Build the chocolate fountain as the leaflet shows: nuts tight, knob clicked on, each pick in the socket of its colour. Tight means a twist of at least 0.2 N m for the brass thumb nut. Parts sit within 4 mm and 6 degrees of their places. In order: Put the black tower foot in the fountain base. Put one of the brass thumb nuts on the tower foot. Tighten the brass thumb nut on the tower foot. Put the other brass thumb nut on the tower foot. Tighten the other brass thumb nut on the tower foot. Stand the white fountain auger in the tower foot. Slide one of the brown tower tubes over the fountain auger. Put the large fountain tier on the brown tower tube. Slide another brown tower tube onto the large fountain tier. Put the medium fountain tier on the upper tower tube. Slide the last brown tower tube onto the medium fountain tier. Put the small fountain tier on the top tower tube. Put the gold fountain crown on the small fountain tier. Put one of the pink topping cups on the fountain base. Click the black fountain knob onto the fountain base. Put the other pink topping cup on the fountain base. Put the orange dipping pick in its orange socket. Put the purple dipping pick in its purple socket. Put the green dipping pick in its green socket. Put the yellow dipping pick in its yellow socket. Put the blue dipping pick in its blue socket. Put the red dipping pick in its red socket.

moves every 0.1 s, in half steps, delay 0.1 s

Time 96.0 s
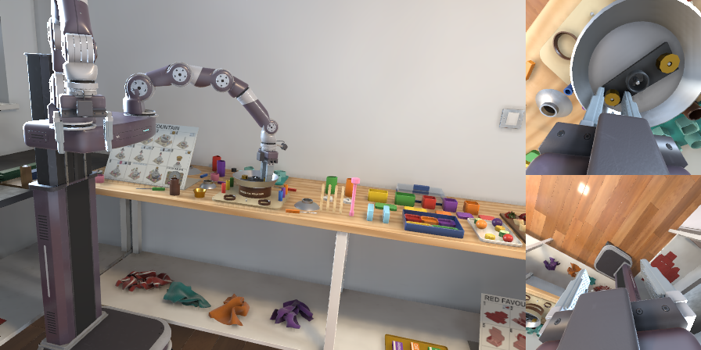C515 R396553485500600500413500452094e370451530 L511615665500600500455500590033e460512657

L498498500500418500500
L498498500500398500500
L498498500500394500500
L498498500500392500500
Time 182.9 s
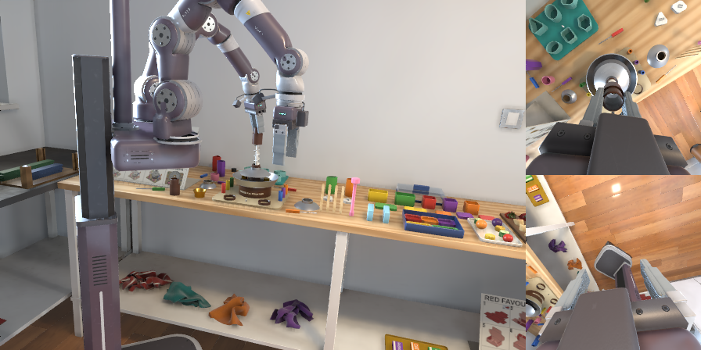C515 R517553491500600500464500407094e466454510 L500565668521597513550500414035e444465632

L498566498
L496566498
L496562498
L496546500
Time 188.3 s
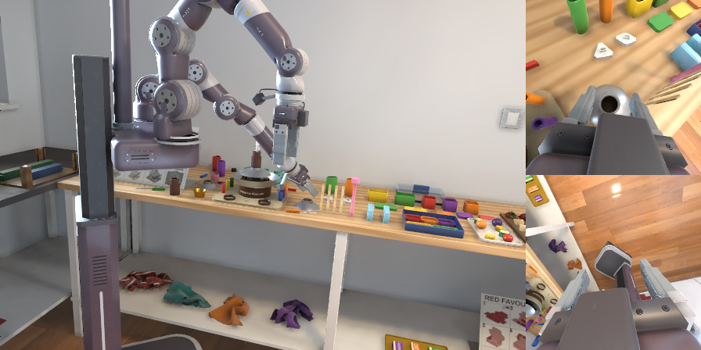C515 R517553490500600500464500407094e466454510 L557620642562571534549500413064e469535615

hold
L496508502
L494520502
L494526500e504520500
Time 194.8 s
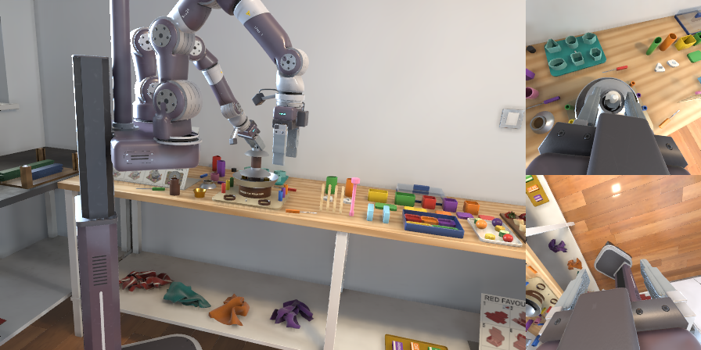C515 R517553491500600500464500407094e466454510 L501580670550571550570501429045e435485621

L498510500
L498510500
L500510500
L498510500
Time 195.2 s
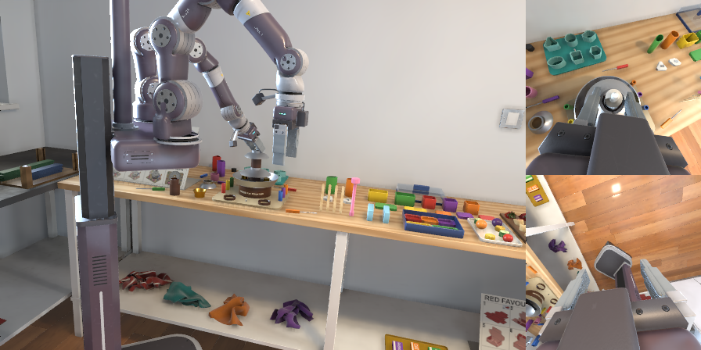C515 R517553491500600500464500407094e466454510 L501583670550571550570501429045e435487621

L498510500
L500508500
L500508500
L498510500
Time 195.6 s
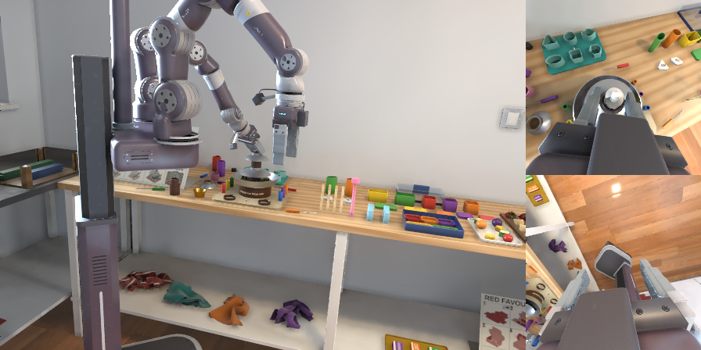C515 R517553490500600500464500407094e466454510 L501586670550571550570501429045e436489622

L498508500
hold
hold
L498502500498500500513
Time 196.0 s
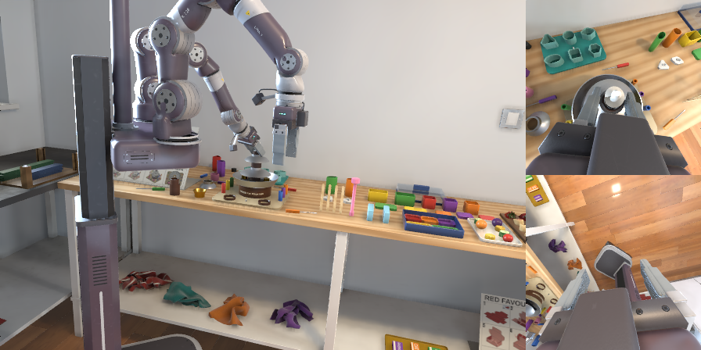C515 R517553490500600500464500407094e466454510 L502587670550571550570501429045e436491622

hold
hold
Le508494504
hold
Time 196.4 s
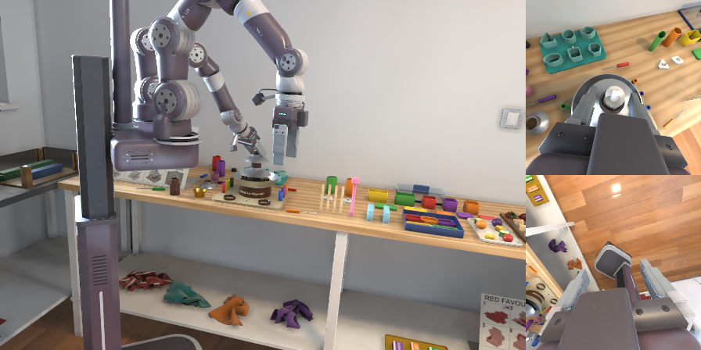C515 R517553491500600500464500407094e466454510 L502588670550571549570500429058e436491622

hold
hold
hold
Re492512502 L492488494
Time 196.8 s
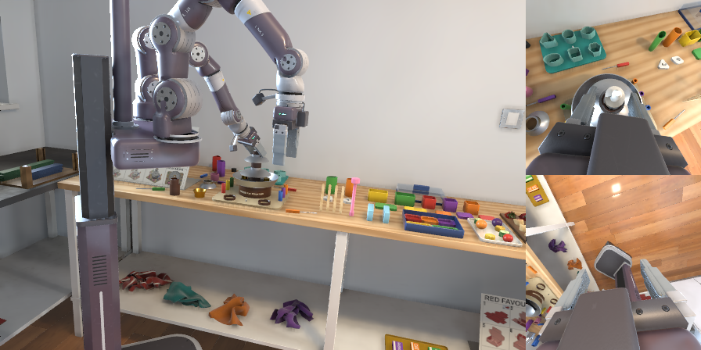C515 R517554490500600500464500407094e467453510 L502588670550571549570500429058e437490622

L484478486
Re496508502 L475464475e488456488
L467454469500500502500
L461458471502500514500
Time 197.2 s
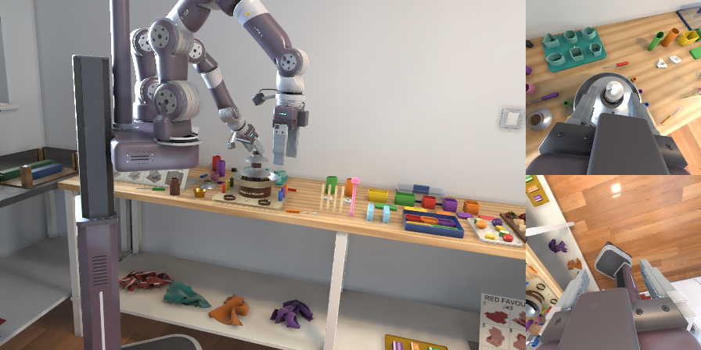C515 R517553491500600500464500407094e465455511 L499583667550571549570500428058e435486620

L457468475501500524496
L448484481499502532500
L440498487495504536500
L434508490491508538500
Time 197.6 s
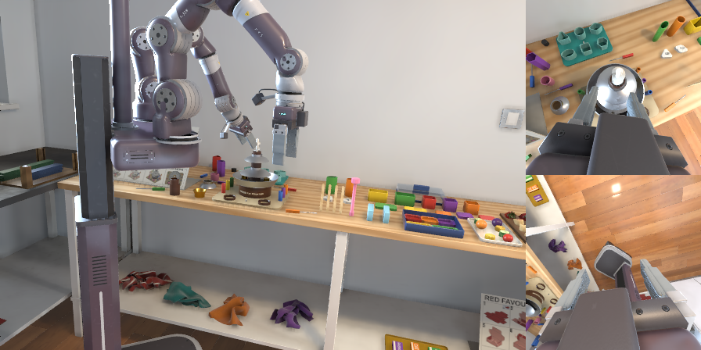C515 R517553490500600500464500407094e465455511 L490577661540577549569511428054e434473618

L430514492489510538500
L426518492485510534500
L424522492483512532500
L420526494479516528500
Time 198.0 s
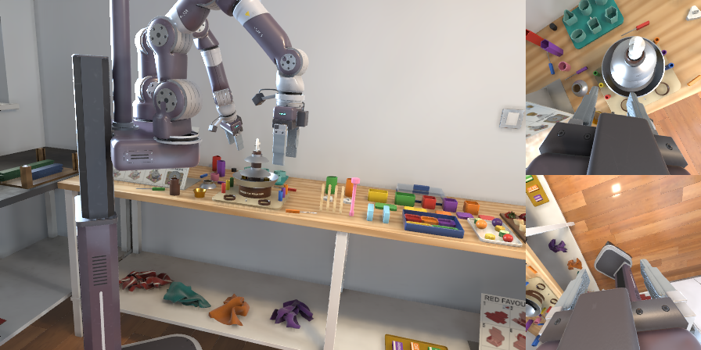C515 R517553490500600500464500407094e465455511 L476579659522589541559521422054e437465622

L416528494475518521500
L420528494476518513500
L426526494478518507500
L430526496482518502500
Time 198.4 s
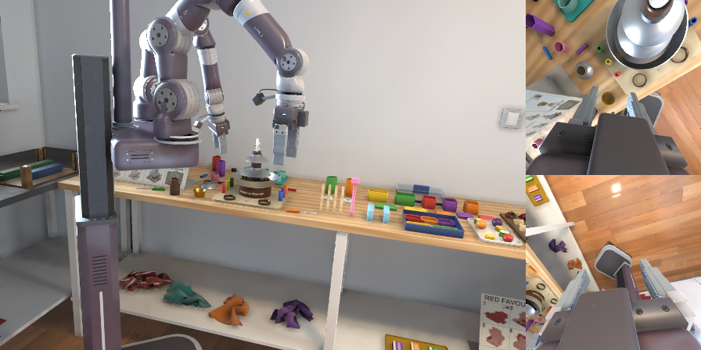C515 R517553491500600500464500407094e465455511 L460585658512596524545516412054e435464630

L436524497484516498500
L438524497488516494500
L440524497492516490500
L450520499494512490500
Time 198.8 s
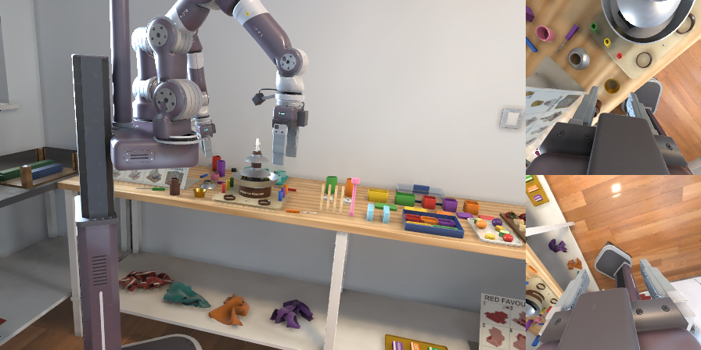C515 R517553491500600500464500407094e465455511 L447590658516598511534505406054e424468633

L462516499498508494500
L466516501500506494500e474518497
Re500498500 L458520501500506494500e472518505
L434532502e466524519
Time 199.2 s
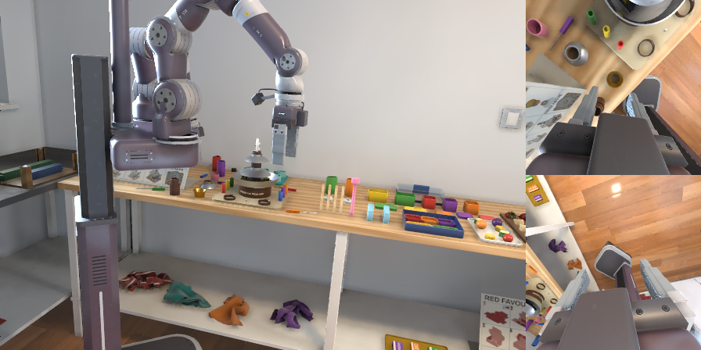C515 R517553490500600500464500407094e465455511 L438594658523597507527501404054e415474630

Re502496498 L414542504e457530529
L414546504e455532533
Re500498500 L426542504e459532531
Re500498500 L446540501e467532525
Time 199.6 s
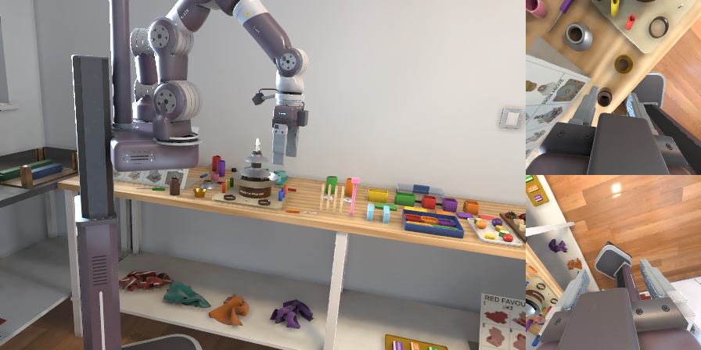C515 R517553490501600500464500407094e465455511 L422602659525596507525500403054e406480635

Re502496500 L466534501e478530519
L484526500e490520516
L494516500e498512510
Re498500500 L498508500e500508502
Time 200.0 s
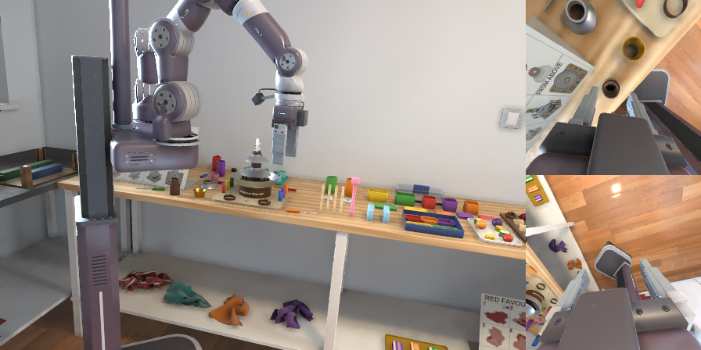C515 R517553491501600500464500407094e466454511 L414609659525597507525500403054e401486640

hold
hold
hold
hold
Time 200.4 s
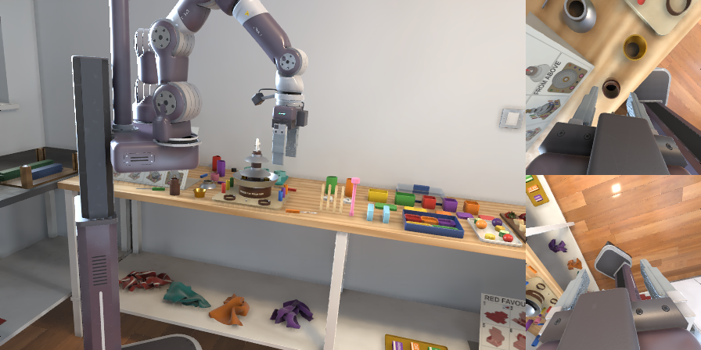C515 R517553491500600500464500407094e465454511 L414610659525597507525500403054e401487640

hold
hold
L502500500
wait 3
L500514502500500498500
L502530506
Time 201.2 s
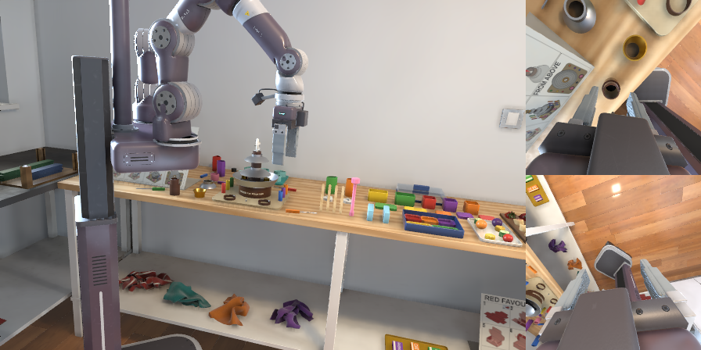C515 R517553491500600500464500407094e466454511 L414610659524597507525500403054e401487640

L502540504e497538524
L502542502
L500536502500500500500
L500526500
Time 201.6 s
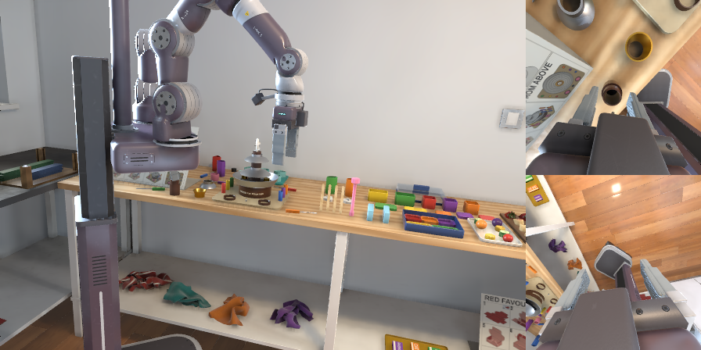C515 R517553490500600500464500407094e465455511 L415617660525597506525500403054e401495644

L500514500
L500504498
hold
L500498500500500500477
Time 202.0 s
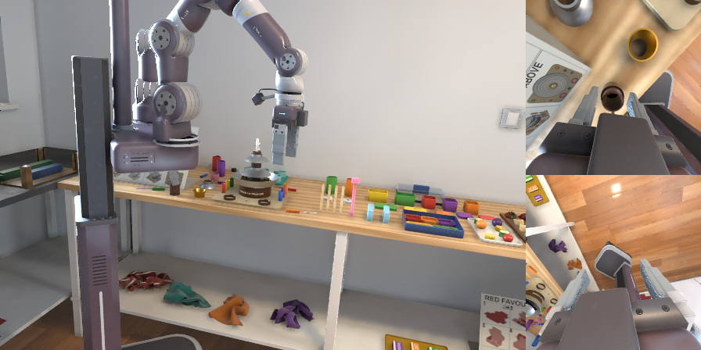C515 R517553491500600500464500407094e465455511 L415622660525597506525500403054e401498645

hold
hold
hold
hold
hold
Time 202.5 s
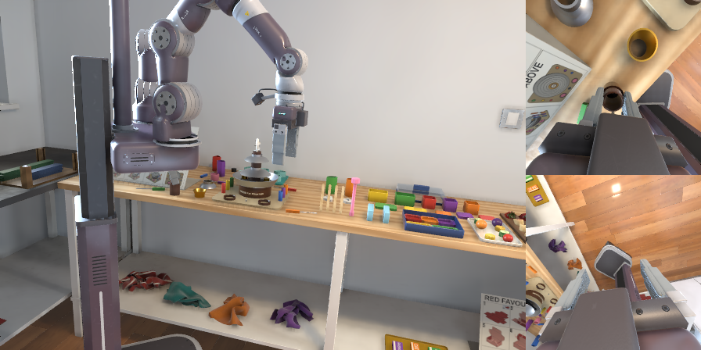C515 R517553491500600500464500407094e465455511 L415622660525597506525500403035e401498645

L500488500
L500474500
Re500498500 L508458500e506458508
L518442502
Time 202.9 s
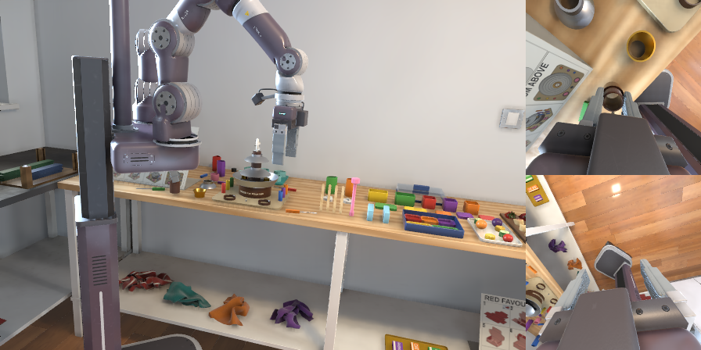C515 R517553491500600500464500407094e465455511 L415619660525597507525500403035e401496644

L536428503
L554418505
L568412506
L572414508
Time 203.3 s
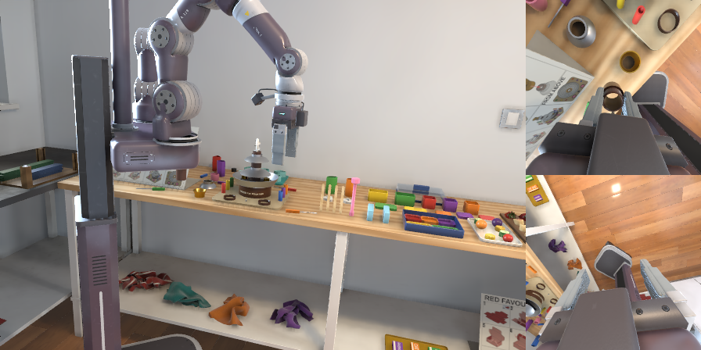C515 R516553491500600500464500407094e466454511 L423603661525597507525500403035e406482644

L570418508504498504500
L566426510510494510500
L560434511516490514500
L556442511520486516500
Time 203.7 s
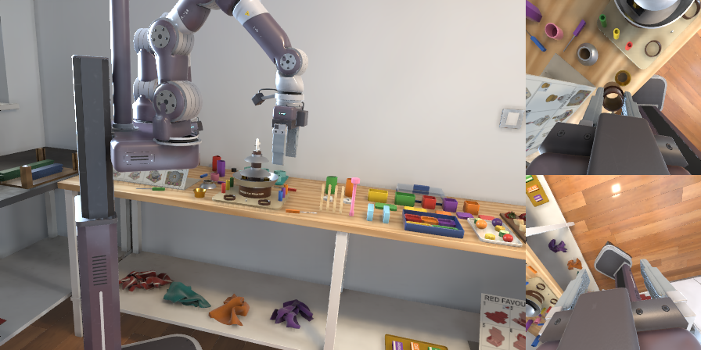C515 R517553491500600500464500407094e465454511 L437586663519597512528507404035e417466638

L558440511524482517500
L566436514524478515500
L574432514522474511500
L582432514520472504500
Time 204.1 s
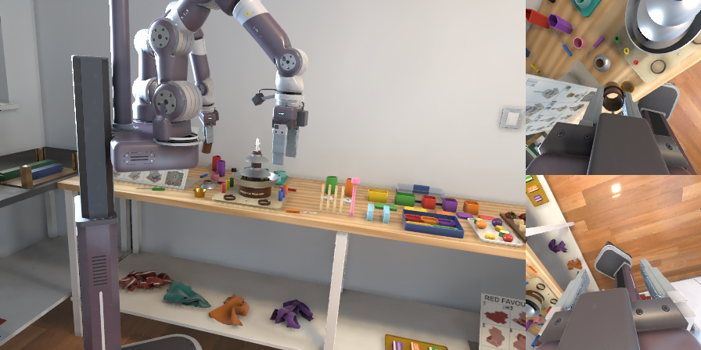C515 R517553490500600500464500407094e465454511 L450574665504595530539526412035e426457628

L588434512516474496500
L590436510510476492500
L594442508502478486500
L598448506496480482500
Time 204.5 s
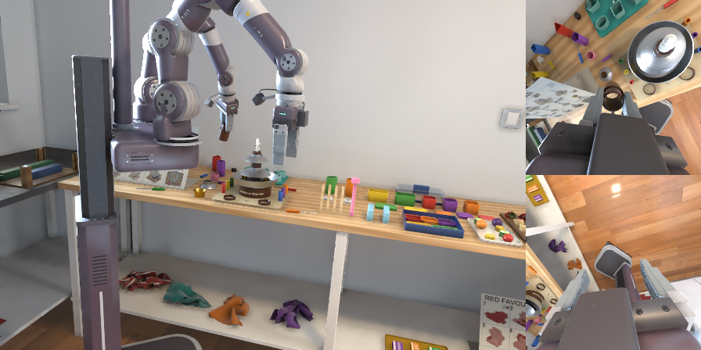C515 R517553490500600500464500407094e465454511 L466561667499592539554533423035e432453622

L600454506489482478500
L600462506481488476500
L592476506477494475500
L578488506478498480500
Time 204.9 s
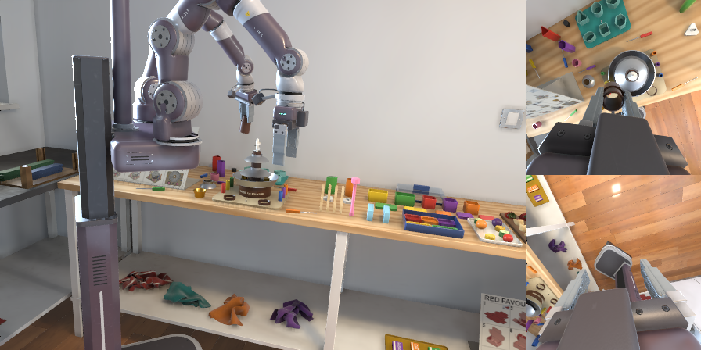C515 R517553490500600500464500407094e465454511 L490551668509595530568516429035e437454623

L556502505482500484500
L534512503488500490500
L514516502494500494500
L500512502
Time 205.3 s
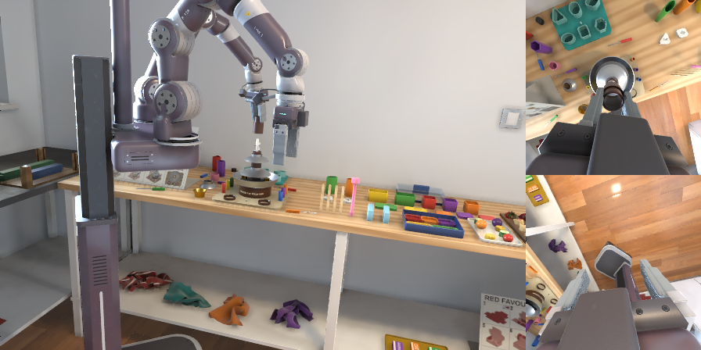C515 R517553491500600500464500407094e465454511 L501552668518597519569501428035e442457628

L496508500
L496502500
hold
hold
hold
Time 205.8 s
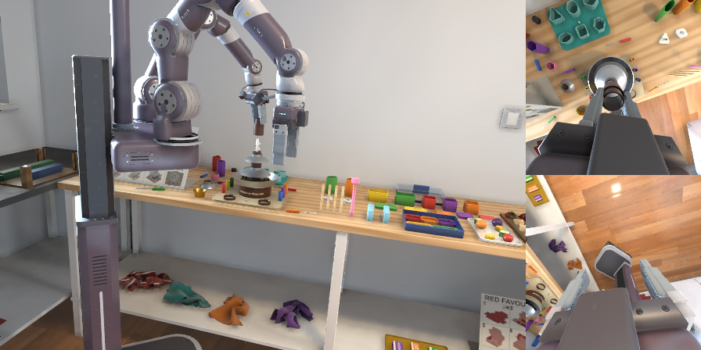C515 R517553491500600500464500407094e465454511 L501554668519596519569501428035e443458628

hold
L494496500
hold
hold
hold
